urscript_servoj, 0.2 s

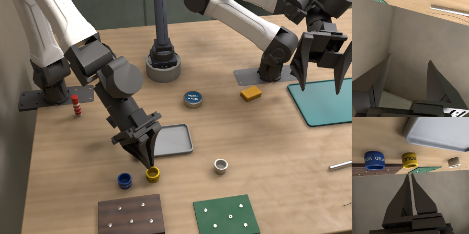R joints 37 -5 138 -2 91 1, 358 -81 900, 61 43 -66, -58 82 0, 7. L joints -52 -71 165 20 25 -18, 268 326 981, 95 -25 -17, 24 97 -6, 75. Camera 844 -101 1553, -68 11 -72, 16 99 0
servoj([0.6406, -0.0933, 2.4171, -0.0318, 1.5896, 0.0178]) # right
rq_move(233) # right
servoj([-0.9076, -1.2395, 2.8788, 0.3489, 0.4438, -0.3205]) # left
rq_move(0) # left

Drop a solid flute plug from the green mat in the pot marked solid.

servoj([0.6404, -0.0936, 2.4173, -0.0382, 1.5887, 0.0176]) # right
rq_move(249) # right
